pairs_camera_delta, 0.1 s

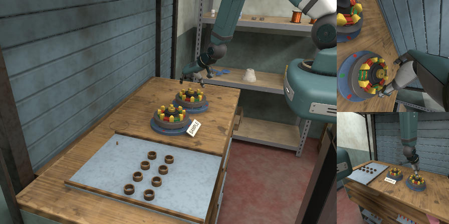R 110 -133 1255, 14 59 79, -94 -18 29, 63, tips 15 -7 124, 15 100 125, 6 43 75. Base. Camera 571, 3 -89 -46

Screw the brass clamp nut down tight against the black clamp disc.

position x=+0 y=+5 z=+2 grip=-14 thumb thumb_x=+0 thumb_y=+12 thumb_z=+0 index index_x=+0 index_y=-12 index_z=+0 middle middle_x=+0 middle_y=+0 middle_z=+0 | base forward=+0 left=+0 turn_left=+0.0
